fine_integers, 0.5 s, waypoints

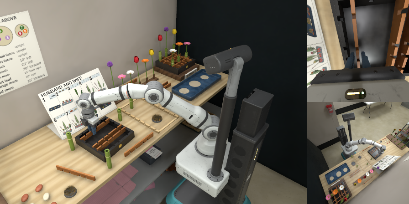R 583 447 50, 0 -1 -100, -100 -9 0, 21. Base. Camera -425 988 1034, 56 -59 -58, -74 -67 -2
58348,44688,4987,23161,-21103,194,2089,0,0,0

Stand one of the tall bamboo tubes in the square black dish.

58360,44680,7708,23243,-20995,225,4401,13,0,2
